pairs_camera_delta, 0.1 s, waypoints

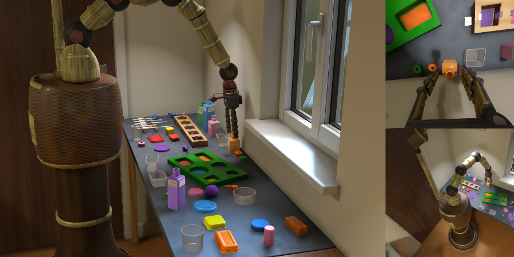R 187 12 2349, 11 94 33, -18 -31 93, 64. Camera 1633, 0 -95 -32

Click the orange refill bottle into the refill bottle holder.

position x=+2 y=+35 z=+12 rotation rx=+0.0 ry=+0.1 rz=-0.2
